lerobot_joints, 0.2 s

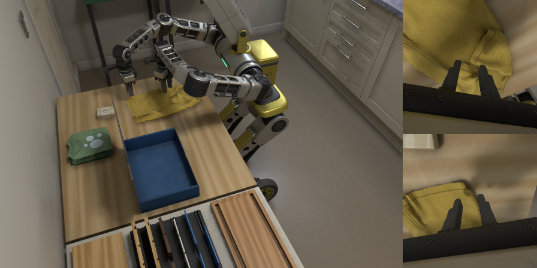R joints 110 12 -109 58 -65 89 36, 552 -82 53, 0 0 -100, 11 -99 0, 30. L joints 113 9 -95 93 -68 89 35, 384 -30 67, 0 0 -100, -73 -68 0, 33. Torso joints 231. Base. Camera 613 1231 1052, -21 -67 -71, -95 32 -2
{"right_j1.pos": 110.3, "right_j2.pos": 11.6, "right_j3.pos": -109.1, "right_j4.pos": 58.0, "right_j5.pos": -65.3, "right_j6.pos": 88.8, "right_j7.pos": 36.1, "right_grip.pos": 27, "left_j1.pos": 112.5, "left_j2.pos": 9.5, "left_j3.pos": -94.6, "left_j4.pos": 92.6, "left_j5.pos": -67.8, "left_j6.pos": 88.6, "left_j7.pos": 34.8, "left_grip.pos": 30, "t1.pos": 230.5, "forward.pos": 0.0, "left.pos": 0.0, "turn_left.pos": 0.0}

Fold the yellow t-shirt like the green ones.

{"right_j1.pos": 109.4, "right_j2.pos": 11.7, "right_j3.pos": -109.3, "right_j4.pos": 59.1, "right_j5.pos": -66.1, "right_j6.pos": 87.1, "right_j7.pos": 36.0, "right_grip.pos": 27, "left_j1.pos": 110.5, "left_j2.pos": 8.5, "left_j3.pos": -94.4, "left_j4.pos": 93.0, "left_j5.pos": -69.8, "left_j6.pos": 87.5, "left_j7.pos": 28.3, "left_grip.pos": 30, "t1.pos": 230.6, "forward.pos": -0.2, "left.pos": 0.0, "turn_left.pos": 0.0}
